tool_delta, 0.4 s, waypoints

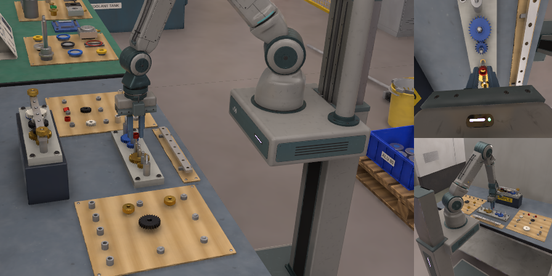R -167 791 1542, 0 100 0, 94 0 34, 19. Base. Camera 870, 2 46 89, 100 -5 0

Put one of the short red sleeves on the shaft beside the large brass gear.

R500500523500500500481 B500500500
